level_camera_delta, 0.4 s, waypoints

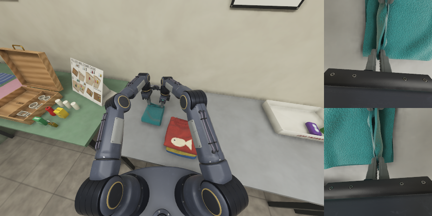R 2 661 576, -15 99 -9, 23 12 97, 4. L -104 660 606, 9 99 -14, -23 -12 -97, 8. Base. Head 0 50. Camera 710, 0 77 64, 100 0 0

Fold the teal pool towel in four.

R503514505501500500522 L501510503500500500497 B500500500 E500499
